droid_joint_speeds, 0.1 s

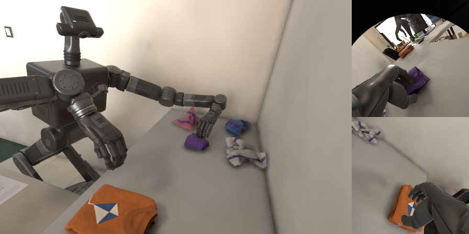R joints 125 63 -100 123 -104 74 -121, 478 -230 963, 0 0 -100, 100 8 0, 50, tips 15 14 124, 21 79 125, 4 79 125, -12 79 122, -28 81 110. L joints 76 32 -32 35 101 -107 -93, 586 285 838, -4 -36 -93, 10 93 -37, 28, tips 14 -26 125, 21 -68 126, 4 -68 125, -13 -69 121, -28 -71 110. Torso joints 189. Base. Camera 827 -562 1304, -38 83 -40, 89 45 9

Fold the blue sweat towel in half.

[0.00, 0.00, 0.00, 0.00, 0.00, 0.00, 0.00, 0.48, 0.000, 0.000, 0.000, 0.000, 0.000, 0.000, 0.000, 0.000, 0.000, 0.000, 0.000, 0.000, 0.000, 0.000, 0.000, 0.03, 0.05, -0.02, 0.19, -0.05, 0.00, 0.15, 0.65, 0.000, 0.000, 0.000, 0.000, 0.000, 0.000, 0.000, -0.013, 0.000, 0.000, 0.000, 0.000, 0.000, 0.000, 0.000, 0.000, 0.000, 0.000, 0.00]
